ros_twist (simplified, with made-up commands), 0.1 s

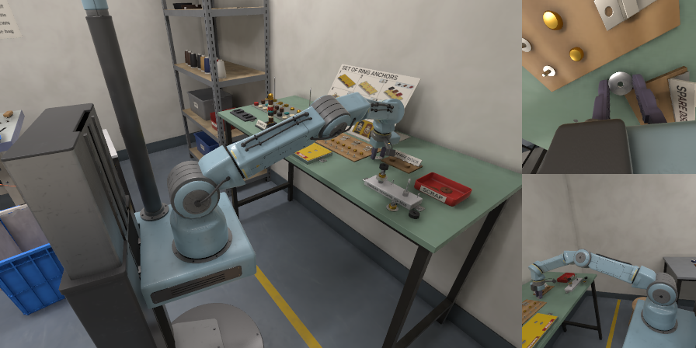R 769 150 867, 6 17 -98, 100 -6 5, 31. Base. Camera 24 -607 1386, 29 81 -52, 93 -36 -3

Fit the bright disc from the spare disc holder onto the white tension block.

twist: {linear: {x: 0.000, y: 0.000, z: 0.000}, angular: {x: 0.00, y: 0.00, z: 0.00}}
gripper: {position: 0.028}
cmd_vel: {linear: {x: 0.000, y: 0.000}, angular: {z: 0.00}}
